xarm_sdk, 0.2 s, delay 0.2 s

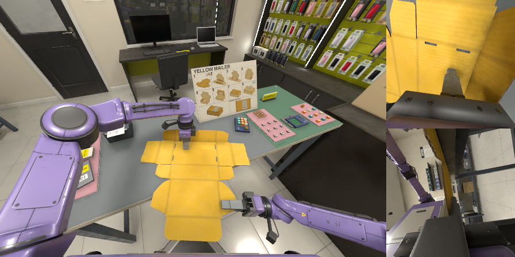R 254 -114 2, 4 100 0, 0 0 -100, 6. L 506 33 15, -20 0 -98, 98 -4 -20, 0. Base. Head 0 46. Camera 128 0 534, 70 0 -72, 0 -100 0
right.set_servo_cartesian([254.2, -113.5, 1.8, -89.9, 0.1, -2.2])
right.set_gripper_position(57)
left.set_servo_cartesian([506.1, 33.5, 15.1, -168.3, 0.3, 87.9])
left.set_gripper_position(0)
base.move(0.0, 0.0, 0.0)
head.move(-0.1, 45.9)

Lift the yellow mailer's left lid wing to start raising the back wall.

right.set_servo_cartesian([261.3, -113.7, 11.2, -90.1, -7.0, -2.2])
right.set_gripper_position(0)
left.set_servo_cartesian([506.2, 34.3, 5.9, -167.9, 0.1, 88.0])
